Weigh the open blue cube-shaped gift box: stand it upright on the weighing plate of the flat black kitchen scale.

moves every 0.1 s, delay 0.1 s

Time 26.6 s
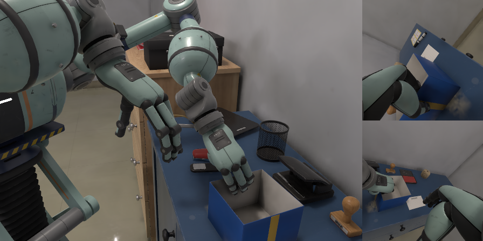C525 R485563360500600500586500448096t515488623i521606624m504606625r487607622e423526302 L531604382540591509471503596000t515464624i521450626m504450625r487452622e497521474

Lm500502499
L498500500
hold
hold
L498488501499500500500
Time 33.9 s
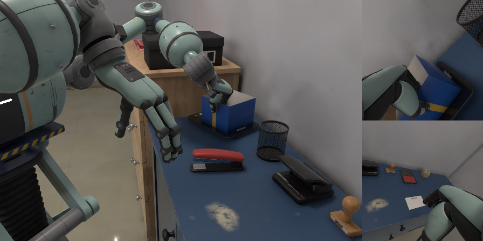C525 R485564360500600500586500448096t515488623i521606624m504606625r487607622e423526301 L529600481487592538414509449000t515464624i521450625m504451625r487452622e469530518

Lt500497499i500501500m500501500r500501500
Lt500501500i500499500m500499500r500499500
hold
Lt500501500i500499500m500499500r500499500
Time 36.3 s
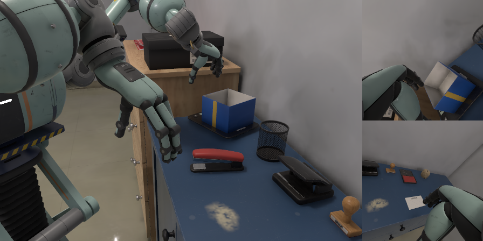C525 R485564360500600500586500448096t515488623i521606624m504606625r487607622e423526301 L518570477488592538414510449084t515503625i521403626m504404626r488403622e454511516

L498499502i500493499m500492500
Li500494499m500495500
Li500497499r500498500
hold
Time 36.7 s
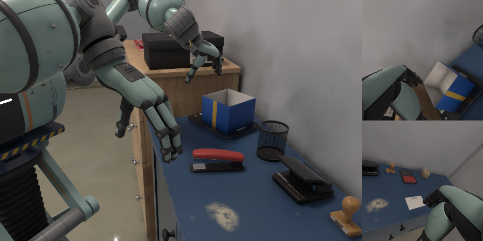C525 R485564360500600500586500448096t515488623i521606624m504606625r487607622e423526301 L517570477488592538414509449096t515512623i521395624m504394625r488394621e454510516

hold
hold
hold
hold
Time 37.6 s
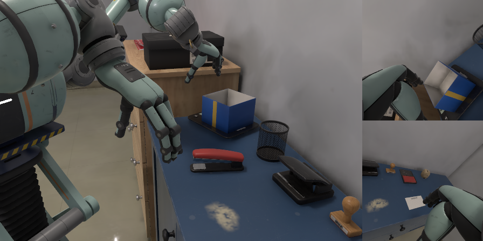C525 R485564360500600500586500448096t515488623i521606624m504606625r487607622e423526301 L517570477488592538414509449096t515512623i521398625m504394625r487393621e454510516

done
